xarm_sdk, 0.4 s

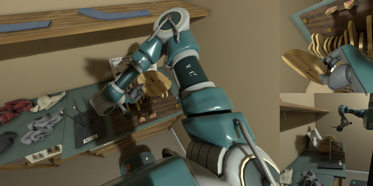R 417 -151 341, 51 -86 9, 1 -10 -99, 11, tips 15 33 124, 23 59 125, 6 58 125, -10 43 55, -22 42 51. Base. Head -20 53. Camera 123 -33 718, 56 -20 -80, -34 -94 0
arm.set_servo_cartesian([416.6, -151.1, 340.9, -84.5, -2.3, -149.5])
arm.set_gripper_position(96)
arm.move_thumb(15.2, 33.0, 124.2)
arm.move_index(23.4, 59.2, 125.5)
arm.move_middle(5.8, 58.5, 124.7)
arm.move_ring(-9.7, 42.9, 55.5)
arm.move_little(-21.7, 41.5, 50.9)
base.move(0.0, 0.0, 0.0)
head.move(-20.1, 53.3)

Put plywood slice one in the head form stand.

arm.set_servo_cartesian([417.0, -147.7, 341.5, -84.1, -2.4, -149.6])
arm.set_gripper_position(0)
arm.move_thumb(16.1, 52.2, 117.2)
arm.move_index(21.9, 49.0, 122.0)
arm.move_middle(5.6, 51.4, 121.7)
arm.move_ring(-9.9, 42.7, 55.6)
arm.move_little(-21.0, 40.6, 51.7)
base.move(6.8, 61.7, 0.0)
head.move(-20.0, 53.2)
